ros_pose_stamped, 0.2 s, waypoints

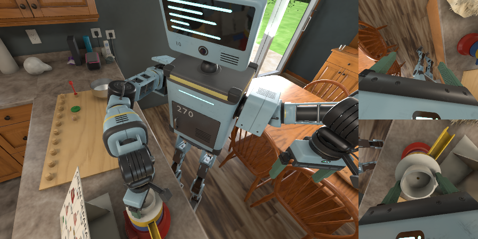R 513 52 226, 0 1 -100, 95 32 1, 86. L 271 403 388, 0 0 -100, 49 -87 0, 110. Base. Camera 649 237 797, -63 -36 -69, -54 84 6
right_pose: {position: {x: 0.5129, y: 0.0517, z: 0.2255}, orientation: {x: -0.582, y: -0.813, z: -0.004, w: 0.000}}
right_gripper: {position: 0.0863}
left_pose: {position: {x: 0.2711, y: 0.4035, z: 0.3878}, orientation: {x: -0.968, y: -0.251, z: -0.002, w: 0.001}}
left_gripper: {position: 0.1100}
base: {forward: 0.0000, left: 0.0000, turn_left: 0.000}

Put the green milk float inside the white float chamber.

right_pose: {position: {x: 0.5128, y: 0.0517, z: 0.2465}, orientation: {x: -0.582, y: -0.814, z: -0.004, w: 0.000}}
left_pose: {position: {x: 0.2711, y: 0.4035, z: 0.3879}, orientation: {x: -0.968, y: -0.251, z: -0.002, w: 0.001}}
base: {forward: 0.0000, left: -0.0001, turn_left: 0.000}
